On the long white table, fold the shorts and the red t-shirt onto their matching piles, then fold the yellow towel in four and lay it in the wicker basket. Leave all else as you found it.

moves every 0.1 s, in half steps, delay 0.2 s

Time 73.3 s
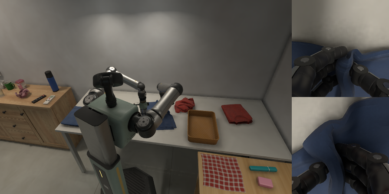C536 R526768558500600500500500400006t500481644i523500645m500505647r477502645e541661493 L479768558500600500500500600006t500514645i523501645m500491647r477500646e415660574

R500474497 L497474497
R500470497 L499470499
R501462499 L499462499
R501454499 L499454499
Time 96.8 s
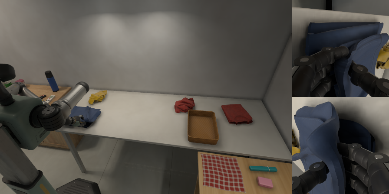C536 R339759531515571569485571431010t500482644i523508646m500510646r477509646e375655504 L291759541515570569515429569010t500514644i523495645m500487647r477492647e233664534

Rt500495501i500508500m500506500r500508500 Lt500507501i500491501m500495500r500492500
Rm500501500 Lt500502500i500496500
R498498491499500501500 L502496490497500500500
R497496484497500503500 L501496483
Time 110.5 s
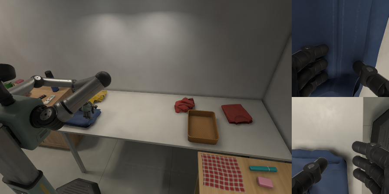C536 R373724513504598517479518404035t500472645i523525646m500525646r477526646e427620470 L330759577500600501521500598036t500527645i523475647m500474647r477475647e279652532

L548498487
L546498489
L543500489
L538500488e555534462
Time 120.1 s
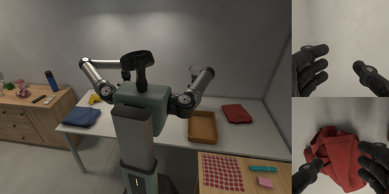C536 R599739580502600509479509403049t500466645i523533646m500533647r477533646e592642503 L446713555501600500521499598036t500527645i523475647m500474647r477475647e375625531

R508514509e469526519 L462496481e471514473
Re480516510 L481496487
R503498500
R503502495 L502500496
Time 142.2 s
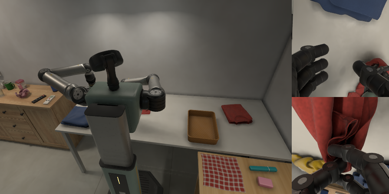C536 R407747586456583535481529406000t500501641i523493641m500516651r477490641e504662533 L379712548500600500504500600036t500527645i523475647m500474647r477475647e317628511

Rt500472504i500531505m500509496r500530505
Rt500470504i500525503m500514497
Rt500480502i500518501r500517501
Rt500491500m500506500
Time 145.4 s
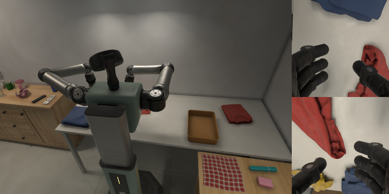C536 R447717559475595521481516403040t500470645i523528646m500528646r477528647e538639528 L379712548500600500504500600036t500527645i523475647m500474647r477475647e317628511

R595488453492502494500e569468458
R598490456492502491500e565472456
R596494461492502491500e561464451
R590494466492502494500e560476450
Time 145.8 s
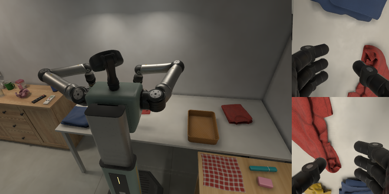C536 R468715549480597516480512403040t500470645i523528646m500528646r477528647e553631518 L379712548500600500504500600036t500527645i523475647m500474647r477475647e317628511

R588496470493502493500e558492451
R588500473493502493500e551496452
R587502474493502493500e543478449
R587502474493500493500e542480447
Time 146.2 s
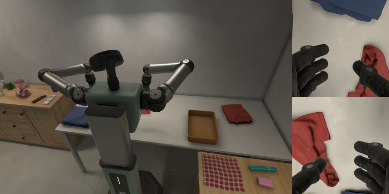C536 R488714542485598512479509403040t500470645i523528646m500528646r477528647e566627507 L379712548500600500504500600036t500527645i523475647m500474647r477475647e317628511

R587502474493500493500
R588504473493500493500e539498447
R587506474495500491500e532488448
R586506477495500491500e530494449
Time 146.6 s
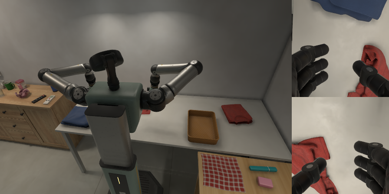C536 R507715536490599507479505402040t500470645i523528646m500528646r477528647e576625494 L379712548500600500504500600036t500527645i523475647m500474647r477475647e317628511

R586508477493500493500e530510452
R583510480493500493500e528516456
R575512482496500493500e522514462
R561510484498500494500e513508470
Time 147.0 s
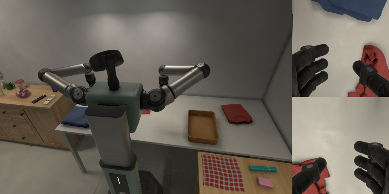C536 R526717532496600503479502402040t500470645i523528646m500528646r477528647e583626483 L379712548500600500504500600036t500527645i523475647m500474647r477475647e317628511

R543506489496500496500e511506479
R523502493
hold
hold
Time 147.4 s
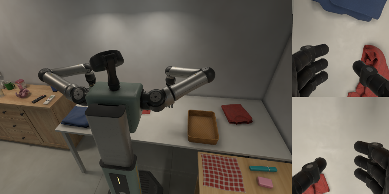C536 R538719529499600500479500402040t500470645i523528646m500528646r477528647e586628477 L379712548500600500504500600036t500527645i523475647m500474647r477475647e317628511

hold
hold
hold
R499500499
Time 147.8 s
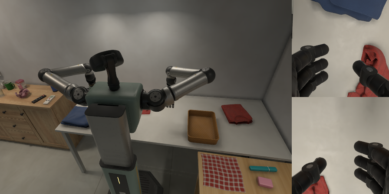C536 R538719529500600500480500402040t500470645i523528646m500528646r477528647e586628477 L379712548500600500504500600036t500527645i523475647m500474647r477475647e317628511

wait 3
R501502499 L500502497
R501514499e500514503 L500514497e501514501
R500530497e500532503 L500530497e501530501
R499542499e498542504 L499542499e501542501
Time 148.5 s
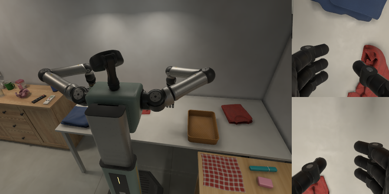C536 R538720529500600500480500402040t500470645i523528646m500528646r477528647e585629478 L379712548500600500504500600036t500527645i523475647m500474647r477475647e317629511

R499550499e498546504 L499550499e501546504
R500548497e498546504 L500548497e501544504
R500540497e500542503 L501540499e503540503
R500538497e499540501 L500538497e501540501
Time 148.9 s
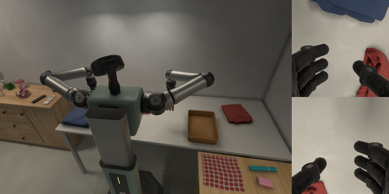C536 R538730529500600500480500402040t500470645i523528646m500528646r477528647e585639478 L379722548500600500504500600036t500527645i523475647m500474647r477475647e317639511

R500540497e499542501 L500540497e501542501
R500542500e500544503 L500542497e503542503
R500538500e500542503 L500538497e501540501
R500526497e500534500 L499526499e501536501
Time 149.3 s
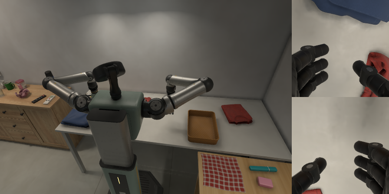C536 R538739529500600500480500402040t500470645i523528646m500528646r477528647e585648478 L379732548500600500504500600036t500527645i523475647m500474647r477475647e317648511

Re499518499 L499510499e501518501
L500500497
hold
hold
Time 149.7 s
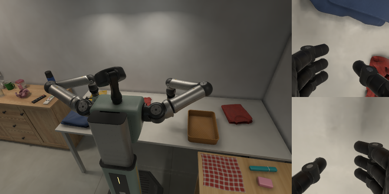C536 R538744529500600500480500402040t500470645i523528646m500528646r477528647e586653477 L379736548500600500504500600036t500527645i523475647m500474647r477475647e317653511

hold
R501500501500506500500t500502500i500499500m500499500r500498500 L517500507501506499500t500502500i500498500m500498500r500498500
R503498503501512499500r500499500 L537500518501514499500i500497500r500497500
R507494505501518499500t500506499i500497500m500497500r500497500 L559500528501522499500
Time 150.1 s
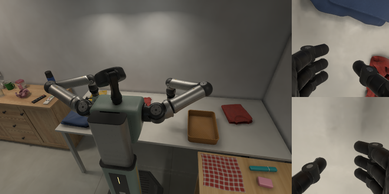C536 R538744529500600500479500402040t500470645i523528646m500528646r477528647e586653478 L379736548500600500505500600036t500527645i523475647m500474647r477475647e318652512

R511494506500522500500t500502500m500498500r500499500 L574500536503528497500
R511494506500524500500t500504499r500498500e496488501 L581500538504530496500
R508492506500524500500t500499500r500500501e493482504 L579500535504530496500
R507490507500526500500r500501500e496482501 L577500536503532495500
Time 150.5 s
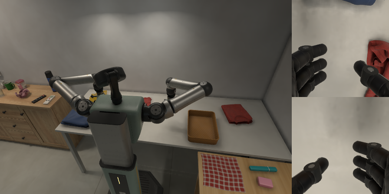C536 R540743531500600500465500406034t500474645i523526646m500526646r477526647e585652477 L393737555502600501522498597039t500529645i523472647m500472647r477472647e329646524

R507492505500526500500r500501500 L576502534502530496500
R507494505500524500500 L576502534503530497500e567484545
R508494506500524500500 L576502534504530496500e567486540
R508494506500524500500 L573502534504530496500
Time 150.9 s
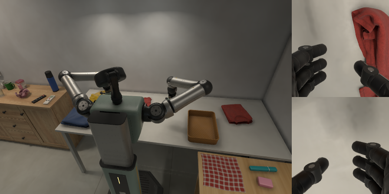C536 R541742532500600500448500415034t500473645i523525646m500526646r477526647e585649477 L410737563505600502544496590039t500529645i523472647m500472647r477472647e344642535

R505492506501524499500 L572502533504530496500
R504494504501524499500 L570504531503530495500
R504494504500524500500 L569506533503530495500
R504494504500526500500 L569504533504532496500
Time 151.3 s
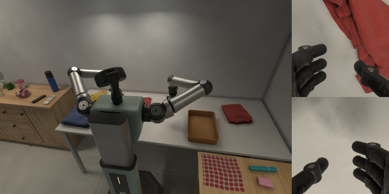C536 R543741534500600500433500426034t500473645i523525646m500526646r477526647e585650477 L427738571508600503564493577039t500529645i523472647m500472647r477472647e358641542

R505494506500526500500 L569504530504532496500
R504494504500524500500 L566506530504530496500
R504494504499524501500 L566508530504530496500e567500516
R504494504500524503500 L565508528507530496500e567502513
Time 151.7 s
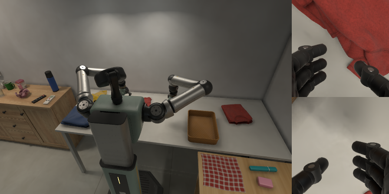C536 R545740536500600500420500440034t500473645i523525646m500526646r477526647e585650478 L442740578511599502580490559039t500529645i523472647m500472647r477472647e372642547

R504494504500524503500 L563510529507530496500
R503494503500524503500 L562514528504530496500
R503496503500524503500 L562516528504528496500
R502496506500524503500 L562518528507528496500
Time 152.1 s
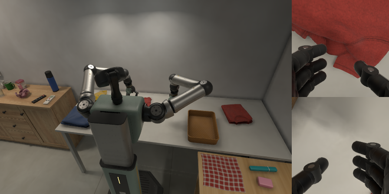C536 R546739537498600500410498456034t500473645i523525646m500526646r477526647e585650477 L457742585514599503591486539039t500529645i523472647m500472647r477472647e386644550

R501494504500524503500 L561520526506530498500
R503494503500524503500e500498500 L559520525504530496500
R503496503500524503500 L558522523504530496500
R501496504500524503500 L557522525507530496500
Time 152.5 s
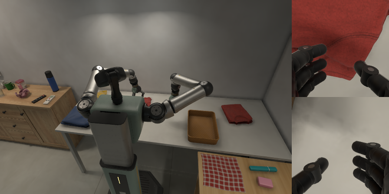C536 R547738538495600500404495473034t500473645i523525646m500526646r477526647e586651476 L471747592517599502597483517040t500529645i523472647m500472647r477472647e401648551

R501496501500524503500 L557524525507530496500
R501496501500524503500 L551522522504528496500
R501496501500522503500 L546520518504526496500
R499496501501516501500 L536516516504520496500
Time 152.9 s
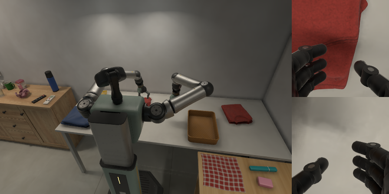C536 R548738539493600501401493491034t500473645i523525646m500526646r477526647e586652475 L485752597520598501598481494040t500529645i523472647m500472647r477472647e416655549

R497496500500512500500 L525512510503514497500e540536491
L511504504e523528496
L501500499501502499500e510512496
Le506508498
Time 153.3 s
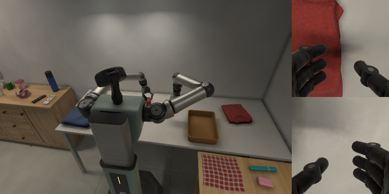C536 R548737540492600502400492503034t500473645i523525646m500526646r477526647e586652475 L493756600521598500596479480040t500529645i523472647m500472647r477472647e424660547

L497498497
hold
hold
R499498499
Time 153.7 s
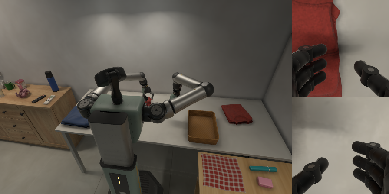C536 R548737540492600502400492503034t500473645i523525646m500526646r477526647e586652475 L493756600522598500595479479040t500529645i523472647m500472647r477472647e424661547

L493498498
L492500499
hold
hold
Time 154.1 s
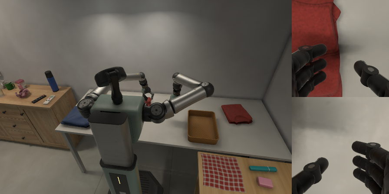C536 R548737540492600501400492503034t500473645i523525646m500526646r477526647e586652475 L492756601522598501596479479040t500529645i523472647m500472647r477472647e423661548

hold
L497506497
L496516496
L496526496
L495532497501500501500
